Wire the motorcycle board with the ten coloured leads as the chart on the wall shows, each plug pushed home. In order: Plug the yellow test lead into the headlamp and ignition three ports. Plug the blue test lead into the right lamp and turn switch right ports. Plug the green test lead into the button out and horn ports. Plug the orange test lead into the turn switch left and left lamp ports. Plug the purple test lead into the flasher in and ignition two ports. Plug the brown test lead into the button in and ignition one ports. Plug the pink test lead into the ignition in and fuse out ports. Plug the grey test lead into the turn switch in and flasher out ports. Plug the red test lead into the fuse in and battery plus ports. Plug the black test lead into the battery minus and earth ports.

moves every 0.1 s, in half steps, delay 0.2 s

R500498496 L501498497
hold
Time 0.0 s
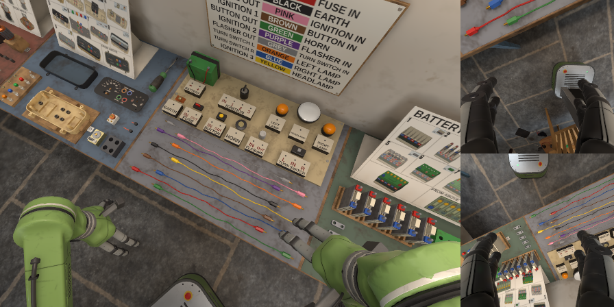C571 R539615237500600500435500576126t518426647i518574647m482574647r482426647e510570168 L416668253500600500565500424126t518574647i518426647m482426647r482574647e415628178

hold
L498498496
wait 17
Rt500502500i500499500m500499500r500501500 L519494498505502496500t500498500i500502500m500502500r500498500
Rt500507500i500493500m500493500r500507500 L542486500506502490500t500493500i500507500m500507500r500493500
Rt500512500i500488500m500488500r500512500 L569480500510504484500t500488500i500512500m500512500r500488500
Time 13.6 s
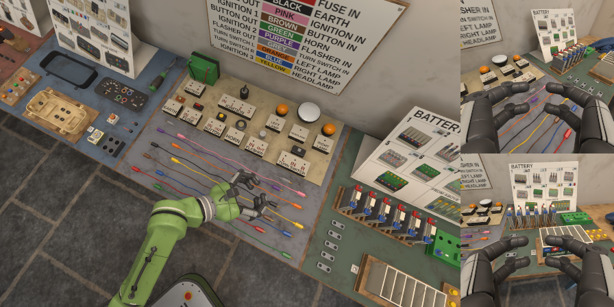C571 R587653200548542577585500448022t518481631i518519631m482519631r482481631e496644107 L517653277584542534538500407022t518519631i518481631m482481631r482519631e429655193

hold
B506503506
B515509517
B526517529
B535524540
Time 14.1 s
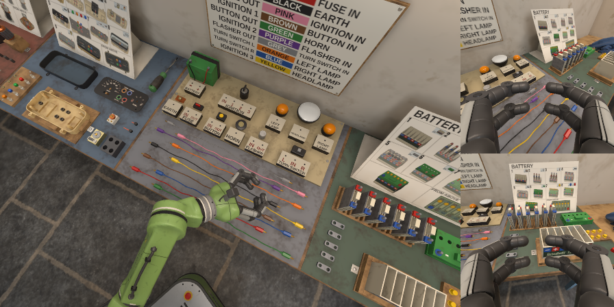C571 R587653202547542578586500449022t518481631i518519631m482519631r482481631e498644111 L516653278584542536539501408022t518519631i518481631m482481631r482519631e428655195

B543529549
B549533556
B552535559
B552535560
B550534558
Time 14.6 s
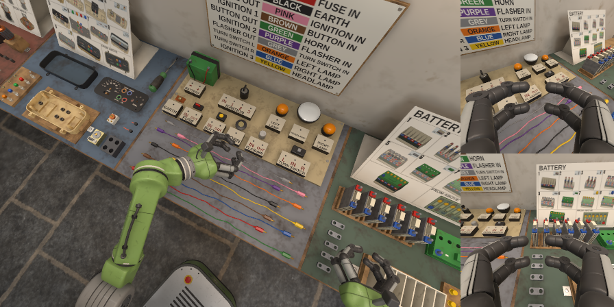C571 R575654258531542585594500465022t518481631i518519631m482519631r482481631e504644149 L492654320575542550555500417022t518519631i518481631m482481631r482519631e421655220

B546531553
B540527546
B532521536
B522514525
B511507513
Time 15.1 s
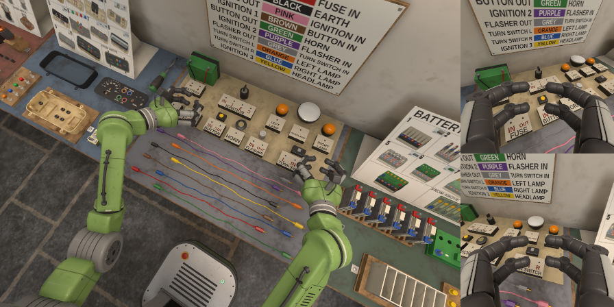C571 R555654305517543589598500482022t518481631i518519631m482519631r482481631e504644188 L463654352566542562569500427022t518519631i518481631m482481631r482519631e409655242

hold
hold
hold
hold
hold
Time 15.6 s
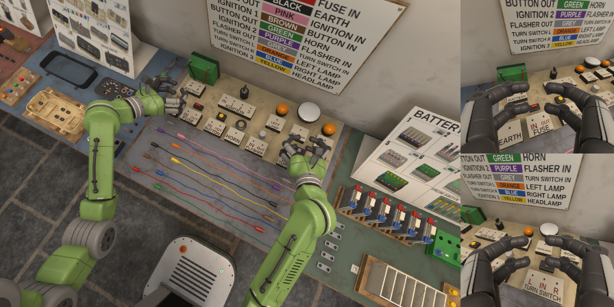C571 R551653312514542590599500485022t518481631i518519631m482519631r482481631e503644192 L457653356564542565571500429022t518519631i518481631m482481631r482519631e407655245

hold
hold
hold
hold
hold
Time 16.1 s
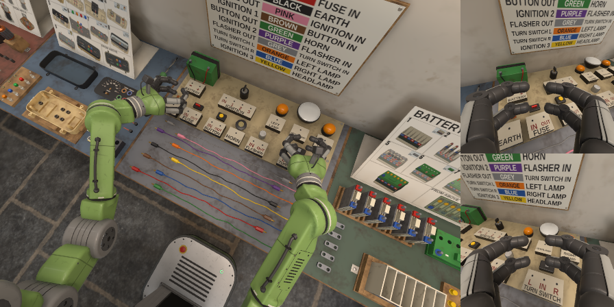C571 R551654314514542590599500485022t518481631i518519631m482519631r482481631e503644193 L457654357564542564571500430022t518519631i518481631m482481631r482519631e407655245

R500506491495494498500 L498506492500506504500
R500512482488488494500 L497512484499512512500
R501520469483482493500 L496520473496518520500
R500524458478478491500 L494524465496522524500
R499526452475474490500 L494526461495526527500
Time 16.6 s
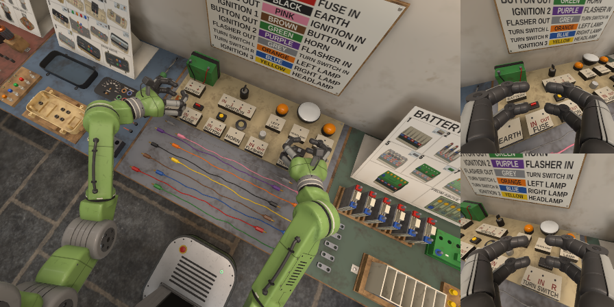C571 R551655311510547588600497491022t518481631i518519631m482519631r482481631e504644192 L456655355565546561567504426022t518519631i518481631m482481631r482519631e407654245

R500528453474472488500 L494528461496526529500
R501530455472474489500 L495530462496526529500
R501530455473474491500 L495530462495526527500
R499530456473474491500 L495530462493526528500
R501528455474472488500 L495528462494526529500
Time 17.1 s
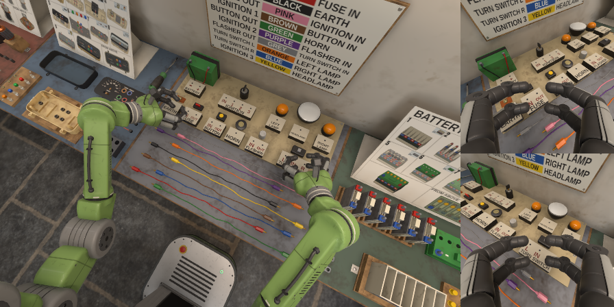C571 R551663299497565576598487515022t518481631i518519631m482519631r482481631e507641192 L455663345563563545547515413022t518519631i518481631m482481631r482519631e407653246

R499528456472472489500 L497528461496528529500
R498528454472474489500 L496528460495526527500
R498528454472474489500e512496512 L494528461493526528500
R499530456474474488500e511502513 L495528462494526529500
R500530458475474490500e511502515 L496528464496526529500
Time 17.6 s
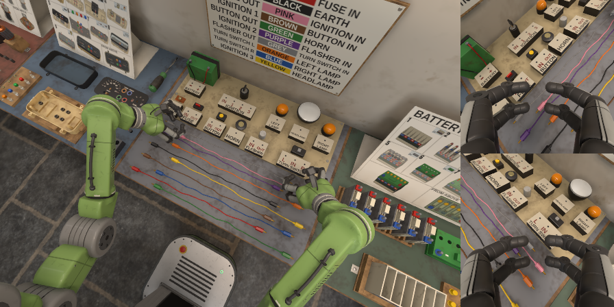C571 R550673286487583555589484544022t518481631i518519631m482519631r482481631e509639194 L453673333552581526518519404022t518519631i518481631m482481631r482519631e409651247

R499530456473474491500 L497530461495526527500
R499528456472474489500 L496530460495526527500
R497530457472474489500 L496530460495526527500
R497528457474474488500 L497530461495526527500
R497530457474474488500 L495530462494526529500
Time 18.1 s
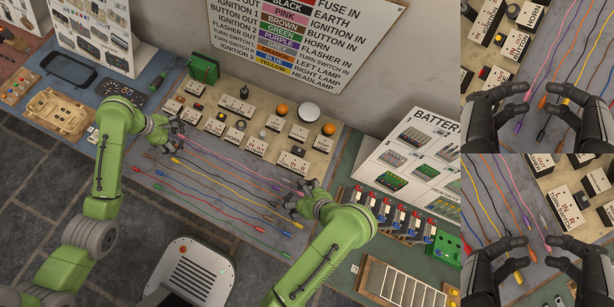C571 R550680276486593534576488564022t518481631i518519631m482519631r482481631e511638197 L452680325537592514493517402022t518519631i518481631m482481631r482519631e411650246

R497530457474474488500 L496530460494526529500
R497530457472474489500 L496530460496526529500
R496530455472474489500 L496530460495526527500
R495530458475476490500 L497528461495524527500
R497526466480480492500 L498524468497520521500
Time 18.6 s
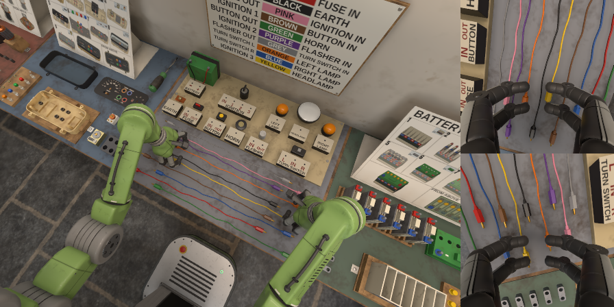C571 R550689264491599508557498582022t518481631i518519631m482519631r482481631e509639198 L451689314514599504467508406022t518519631i518481631m482481631r482519631e414650243

R497518475486484493500 L498518477499514516500
R498506486491492495500 L498508487497508508500
hold
L497498499500500500500
L497500499
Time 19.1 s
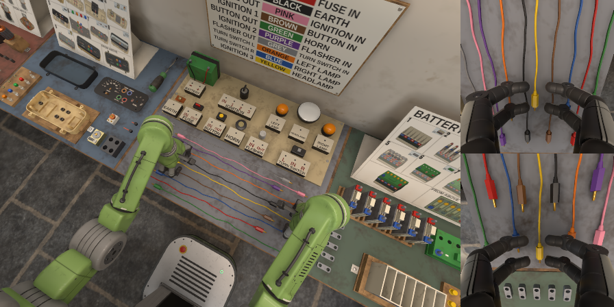C571 R550694257497600494546507589022t518481631i518519631m482519631r482481631e508640197 L450693308500600500453500411022t518519631i518481631m482481631r482519631e416650242

R499500498 L499500498
hold
R500506500502500499500 L500506500
R499512503504500498500 L496514502
R499522503506500499500 L495522503
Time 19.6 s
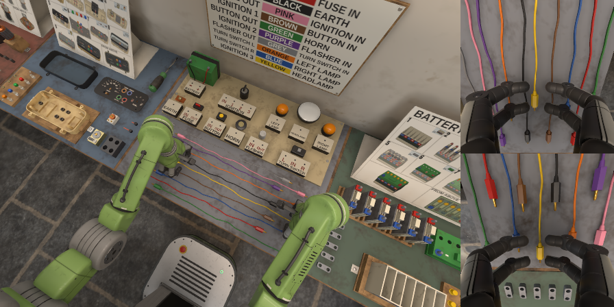C571 R550694257497600494546506589022t518481631i518519631m482519631r482481631e508640197 L450694309500600500454500411022t518519631i518481631m482481631r482519631e416650242

R497526504 L497526504
R498524501 L498524501
R498516501502500499500 L497518499
R499508498 L499508498
L498504496500498500500
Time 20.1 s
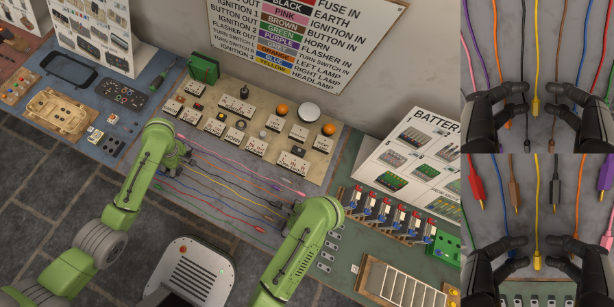C571 R550700258498600497546504589022t518481630i518519631m482519631r482481631e508643197 L450700309500600500454500411022t518519631i518481631m482481630r482519631e416653242

hold
hold
Rt500500501
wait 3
Rt500505500i500495500m500495500r500505500 Lt500495500i500505500m500504501r500495500
hold
Rt500505500i500495500m500495500r500505500 Lt500495500i500505500m500505501r500495500
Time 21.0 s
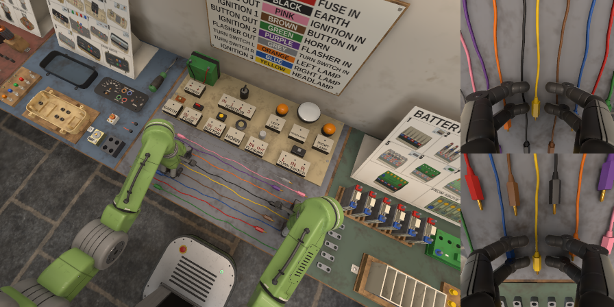C571 R550700258498600497546504589022t518481631i518519631m482519631r482481631e508644197 L450700309500600501455501411021t518519631i518481631m482481630r482519631e416653242

Rt500503500i500495500m500495500r500505500 Lt500497500i500505500m500505500r500495500
Rt500503500i500495500m500495500r500505500 Lt500497500i500505500m500505500r500495500
Rt500503500i500495500m500495500r500502500 Lt500497500i500505500m500505500r500495500
R498502496t500503500i500495500m500500499r500499500 Lt500497500i500505500m500502500r500499500
Rt500504500i500495500m500500499 Lt500496500i500505500m500499500
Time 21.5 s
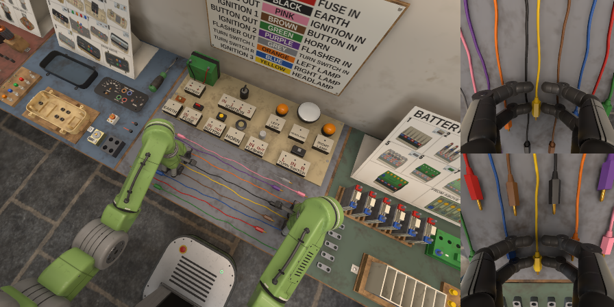C571 R550700258498600497546504589007t519488631i518511631m482513631r482488631e507644197 L450700310500600501455501411008t518512631i518488631m482485630r482512631e416653242

Rt500504500i500495500 Lt500496500i500505500
Rt500504500i500494500 Lt500496500i500505500
Rt500504500i500494499 L498504496t500496500i500505500
Rt500505499i500494499 Lt500495499i500506499
Rt500503497i500494496m500495498r500505498 Lt500495499i500501499
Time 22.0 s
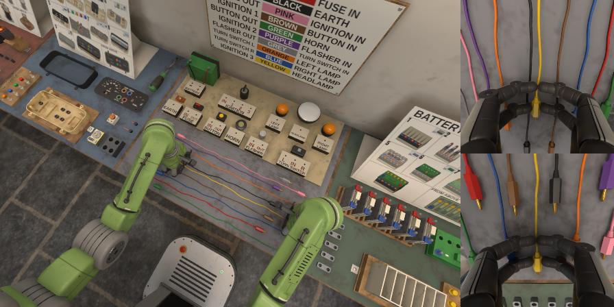C571 R550700258498600497546503589000t519492632i518506632m482513631r482486631e507644196 L450700310500600500455500411000t518507631i518493631m482485630r482512631e416653242

Rt500504496i500492495m500494497r500506497 Lt500497497i500507496m500504499r500494497
Rm500494497r500506497 Lt500496496i500508495m500506498r500493497
hold
hold
hold
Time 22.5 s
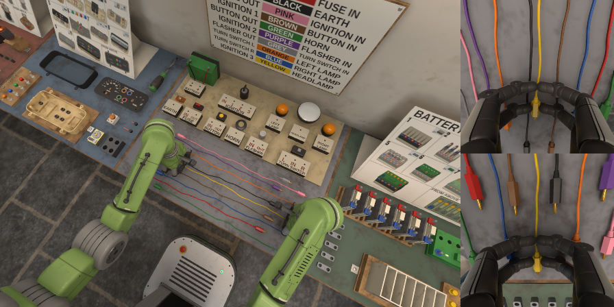C571 R550700258498600497546503589000t519492631i518506632m482512630r482487630e507644196 L450700310500600500455500411000t518507632i518493631m482485630r482510630e416653242

R500482500 L499486498
R500464504503502501500 L503468501498500496500
R503456521511508504500t500505497r500505498 L514456511501494488500i500508496e502488513
R506458535520514508500i500491495m500494498r500506498 L526456521501488479500t500495496i500509495m500506497r500494496e502490519
R508464545524518513500t500506496i500491494m500494497r500507497 L536462529502486472500t500494496i500510495r500493496e502490523
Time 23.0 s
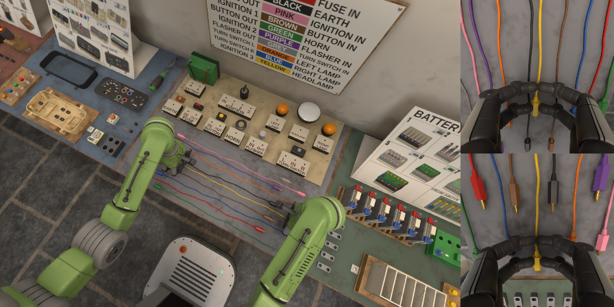C571 R550696259497600499547502588000t519492631i518506632m482511630r482488630e508641197 L450696310502600500455501411000t518507631i518493631m482486630r482510630e416651243

R509470551527518516500t500507496i500490494m500493497e512490507 L541470534501484471500i500510494m500507496e502496523
R510478553529520515500t500507495i500489493m500492495r500508495 L543476535502482468500t500493496i500511494m500508496r500492496
R510476553531520514500t500508495i500488493m500491495r500509495 L544476537502482468500t500492495i500512493m500509495r500491495
R510476553529520515500i500487492m500490495r500510495 L543476535504482467500m500510495r500490494
R509476551529520515500t500509494i500487491m500490494r500511494 L543476535504482467500t500491494i500513492r500489494
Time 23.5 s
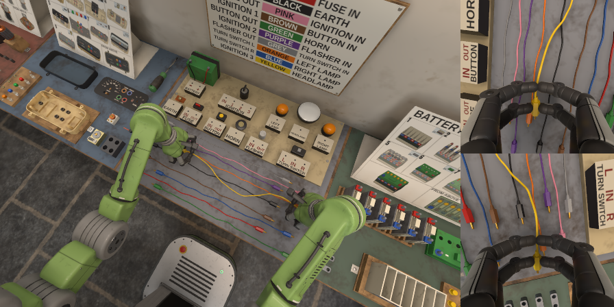C571 R552688273487597523561490578000t519492631i518506632m482511630r482488630e512639199 L461688319526596504470512405000t518507632i518494631m482486630r482509630e416650249

R510476553531520514500i500486491m500489494 L543476535504482467500i500514491m500511494r500489493
R509478551531520514500t500510493i500485490m500488493r500512493 L543476535504482467500t500490493i500515490m500512493r500488492
R508476554531520514500i500484489r500513492 L543476535504482467500i500516490m500513493r500487492
R508478554531520514500t500511493m500487492r500514492 L543476535503482465500t500489492i500517489
R507478552530520512500t500511492i500483488m500486491r500515491 L543478535503482465500i500517488m500514492r500486491
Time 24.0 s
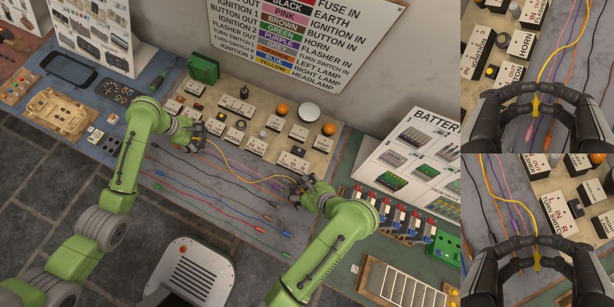C571 R554681289481583552577480560000t519492631i518506632m482511630r482488630e515640200 L475681329553584513492520402000t518507632i518494631m482486630r482509630e416651252

R507478552530520512500t500512492i500482488m500485491 L543480535504482467500t500488491i500518487m500515491r500485490
R508480554531520514500t500512491i500481486m500484490r500516490 L545482534504482467500i500519487m500516491r500484490
R508484554531520514500t500513491r500517490 L545484534504482467500t500487490i500519486m500516490r500483489
R505488553529520515500i500480485m500483489r500518489 L545490534504482467500i500520486m500517490
R506488555531520514500t500514490r500518488 L545490534504482467500t500486490i500521485m500518489r500482488
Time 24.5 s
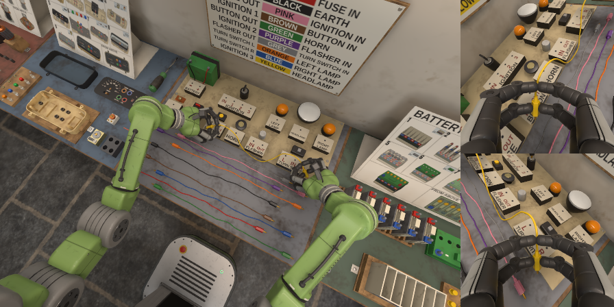C571 R557676304483565574589478540000t519493631i518506632m482511630r482488630e516644201 L487675339572565524514521403000t518507632i518494631m482487630r482509630e416653253

R506490555531520514500i500478484m500482488r500519488 L545492534504480467500t500486489i500521484r500481487
R505492553531520514500t500514489i500478483m500481487r500520487 L545492534504480467500t500485489i500522484m500519488
R505490553531520514500t500515489i500477483m500480487 L546492531504482467500t500485488i500523483m500520487r500480486
R505492553528522513500t500515488i500477481m500479486r500521485 L546492531504482467500i500523482r500479485
R504490556530522512500t500516488i500476481m500479485r500522485 L547492533504482467500t500484488i500524482m500521486
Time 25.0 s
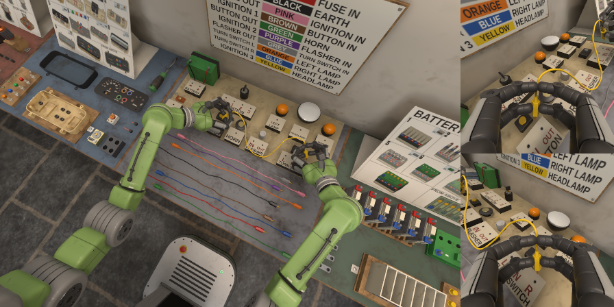C571 R559673318489543589596482520000t519493631i518505632m482511630r482488630e516648203 L499673349582544537533517407000t518506632i518494631m482487630r482509630e419656254

R503490556531520514500i500475480m500478484 L547492533504482467500t500484487i500524481m500522485r500478484
R504490556531520514500t500517487r500523483 L547492533504482467500t500483486i500525480
R504492556529520515500i500474479m500477484r500524483 L546494531502482468500i500526479m500523484r500477483
R504504549526518512500t500517486i500474478m500476483 L542504528503482470500m500524483r500476482
R502516541522516509500 L534518524501484475500t500482486
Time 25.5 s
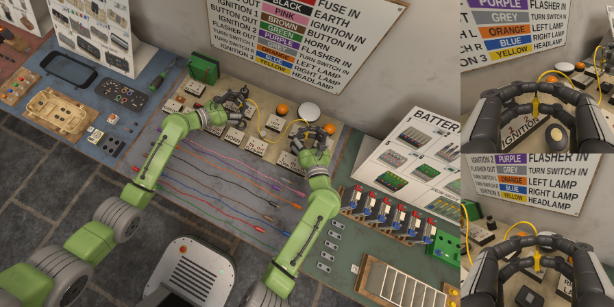C571 R561670333502518598600493499000t519493631i518505632m482511630r482488630e516652209 L511670358584518550550507414000t518506631i518494631m482486630r482509630e424657258

R500530524516512506500 L519532513502490486500
R498534510 L508536503
R496526502 L504528498501498497500
R496510502 L501512497
R496504500 L501504497
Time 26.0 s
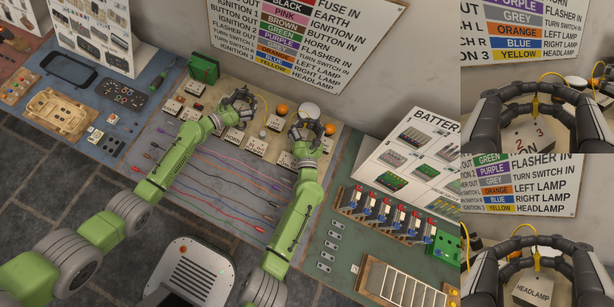C571 R563676342511505599599500489000t519493631i518505632m482511630r482488630e516656214 L518676364581505558558500419000t518506632i518494631m482486630r482509630e428657261

R497502499
hold
L500498500
hold
hold
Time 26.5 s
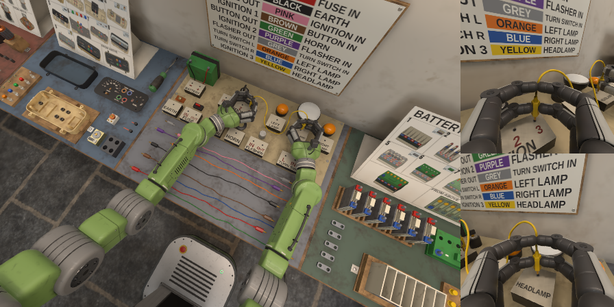C571 R562677342511505599599500489000t519493631i518505632m482511630r482488630e517656215 L518677364581505558558500419000t518506631i518494631m482486630r482509630e429657262

L498498496
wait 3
R497496499 L496496497
R496496497 L495496498
hold
R498496496
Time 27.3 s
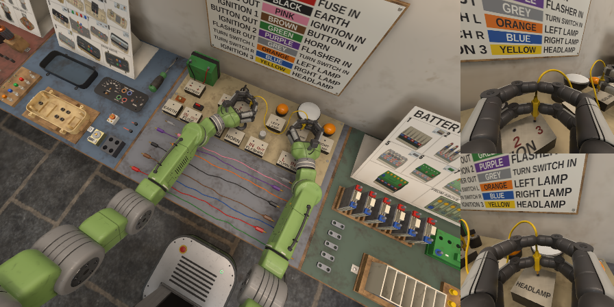C571 R562677342511505599599500489000t519493631i518505632m482511630r482488630e516656215 L518677364581505558558500419000t518506631i518494631m482486630r482509630e429657262

hold
hold
hold
R500500500 L502498499
R502502504 L503500501
R501502502 L502500499
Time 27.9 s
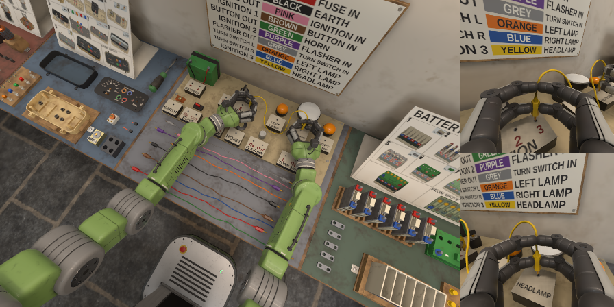C571 R562677342511505599599500489000t519493631i518505632m482511630r482488630e517656215 L518677364581505558558500419000t518506631i518494631m482486630r482509630e429657262

R500502500 L499502498
R499504498 L498504496
R498504496 L498506496
R496506497 L498508496
R498506496 L496506497
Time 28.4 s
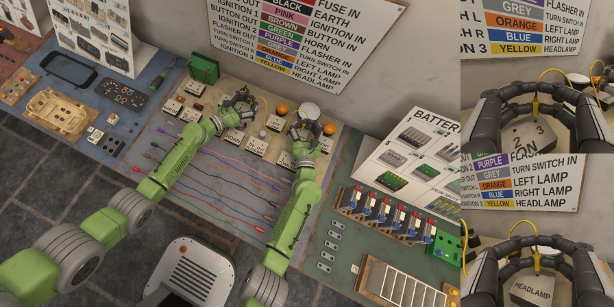C571 R563678343511505599599500489000t519494631i518505632m482511630r482488630e517656216 L518679364581505558558500419000t518506631i518494631m482486630r482509630e429657262

R498504496
hold
Rr500525482
hold
hold
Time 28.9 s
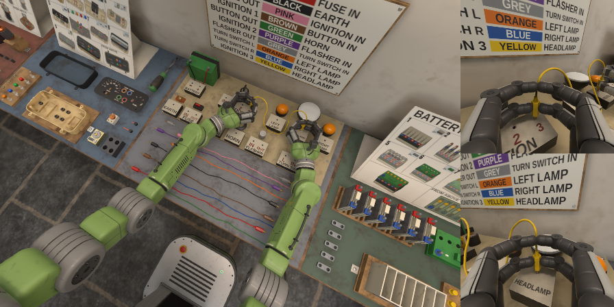C571 R563679342511505599599500489000t519494631i518505632m482511630r482488630e517656216 L518679364581505558558500419000t518506631i518494631m482486630r482509630e430657263

R498506496 L496508495
R497512495 L496514495
R497520493 L495520494
R497526493 L495524494
R497526493m500476482 L495526494
R497528493i500473478 L496528495
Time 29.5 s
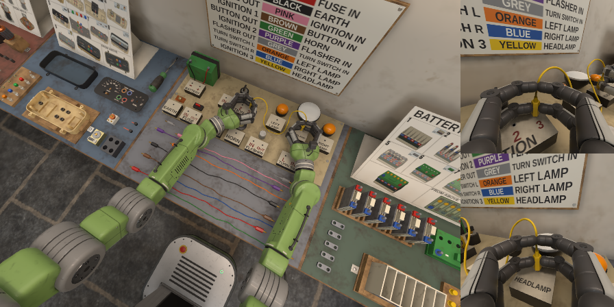C571 R562681342511504599599500489000t519494631i518506632m482511630r482488630e517656216 L518681364581504558558500419000t518506631i518494631m482486630r482509630e430657263

R497528495 L496530495
R497530495
L496522495i500527478
Rt500517487
hold
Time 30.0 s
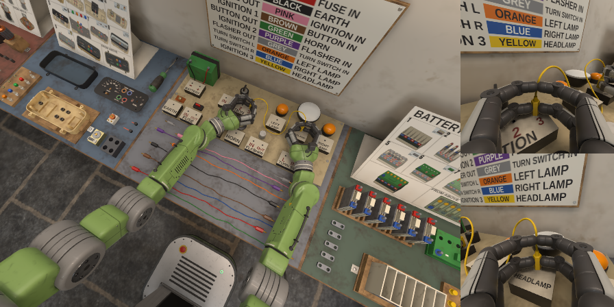C571 R562682342511503599599500489000t519493631i518505632m482511631r482489631e518656217 L518682364581503558558500419000t518506631i518494631m482486630r482509630e430656264

hold
R498510496498500501500t500515489i500476481m500478484r500522484 L496510497498500501500t500485488i500524481m500522485r500479484
R498500496500500500500t500504494i500490490m500489492r500511492 L498500496500500500500t500496493i500510490m500512492r500490492
R498498496t500492499i500507497m500503498r500498498 L498498496t500508499i500494498m500500499r500504499
Rt500488500i500514499m500508500r500493500 Lt500513499i500487499m500495500r500510500
Rt500487502i500515500m500509501r500492501 Lt500513501i500485500m500493501r500511501
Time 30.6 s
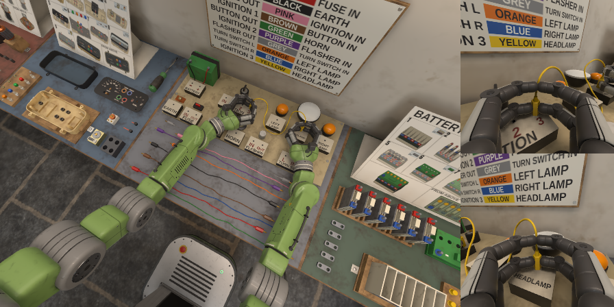C571 R562682342511503599599500489000t519492629i518506630m482511630r482488630e517657216 L518682364581503558558500419000t518508629i518493630m482487630r482510630e430657263

R497494495t500492501i500511501r500492501 L496494495t500508501i500489501m500493501
R497486479t500498501i500504501m500503501r500497501 L485486487t500502501i500496501m500497501r500503501
R494478461t500501500 L469480477t500499500
R490474438495496498500i500499500 L451472463500504504500t500499500i500501500m500501500
R486472429490492494500i500499500 L440470453499508512500i500501500
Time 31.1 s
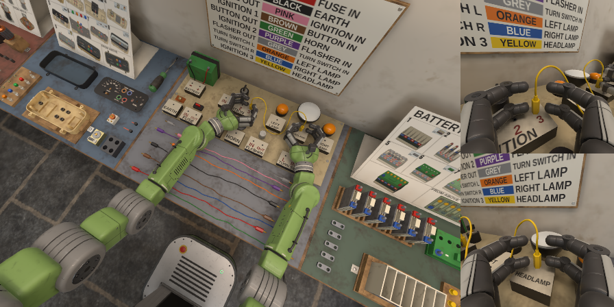C571 R562680337511504599599500489023t519481631i518520631m482520631r482480631e515659212 L514680361581504558558500419023t518519631i518480631m482480631r482519631e427660259

R485480432483486488500 L439478452499512521500
R485490441477482484500 L446488457498514528500
R487496446473480484500 L451496462497516530500
R486500447471480485500 L449498462495518531500
R486498447471480485500 L451500462495518531500
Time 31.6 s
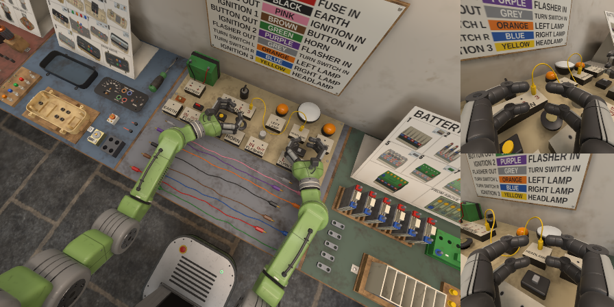C571 R558677322500520598599489502022t519481631i518519631m482520631r482481631e511659199 L501677350584521550549509413022t518519631i518481631m482481631r482519631e417664248

R485498445471480485500 L450498460498518532500
R485500445471480485500 L449500458498518532500
R485504445471478485500 L449502458496520533500
R485506445473478484500 L451506459496520533500
R486510447473478484500 L452510461496520533500
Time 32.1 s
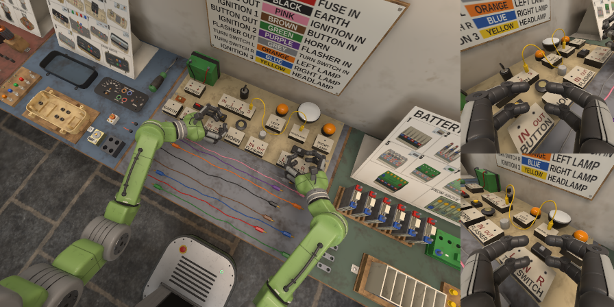C571 R554678306488547587594478525022t519481631i518519631m482520631r482481631e510655194 L486678338580548535529518406022t518519631i518481631m482481631r482519631e413662244

R484512448471480485500 L452512461495518531500
R484512448470480483500 L451510459495518531500
R483512446470478483500 L451512459496520533500
R483512446471478485500 L453512458496520533500
R483512446471478485500 L453512458494520534500
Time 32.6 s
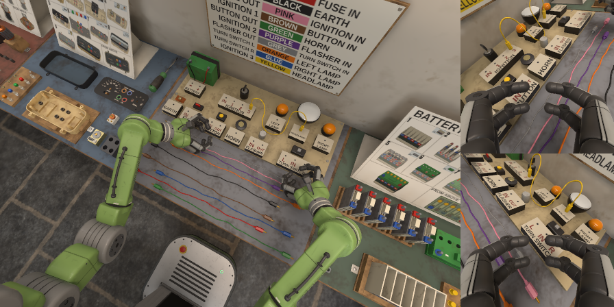C571 R551682293483567572586474544022t519481631i518519631m482520631r482481631e509652192 L474682329569568523511521403022t518519631i518481631m482481631r482519631e411660243

R482514449471478485500 L453512458494520534500
R482514449471478485500 L453512458496520533500
R481514447471478485500 L453512458495518531500
R481514447471480485500 L455512457495518531500e502494495
R481514447471480485500 L455514457496520533500e503496496
